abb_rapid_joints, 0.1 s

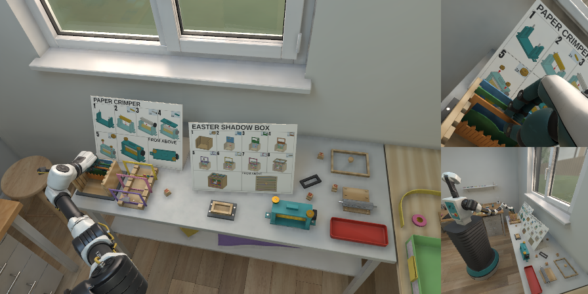R joints 48 0 42 -49 -62 69, 683 -338 121, 15 -23 -96, 56 -78 27, 3, tips 15 39 124, 23 57 126, 6 57 126, -10 42 56, -22 42 51. Torso joints 348. Base. Camera -317 -238 1202, 50 -39 -78, -68 -73 -7
MoveAbsJ [47.7,-0.5,42.2,-48.9,-61.6,68.7], vmax, fine, tool0;
g_MoveTo 2.6;
Set_thumb [14.8,39.1,124.4];
Set_index [23.4,56.7,125.8];
Set_middle [5.6,56.6,126.2];
Set_ring [-10.1,42.3,56.1];
Set_little [-21.8,41.5,50.8];
Set_torso [347.5];
Set_base [0.0,0.0,0.0];

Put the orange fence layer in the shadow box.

MoveAbsJ [47.2,-0.7,47.2,-47.4,-64.6,65.0], vmax, fine, tool0;
g_MoveTo 14.9;
Set_thumb [14.8,33.1,124.4];
Set_index [23.4,63.7,124.8];
Set_middle [5.7,62.0,125.3];
Set_ring [-10.1,39.3,59.1];
Set_little [-20.8,38.5,53.8];
Set_base [-0.1,0.0,0.0];
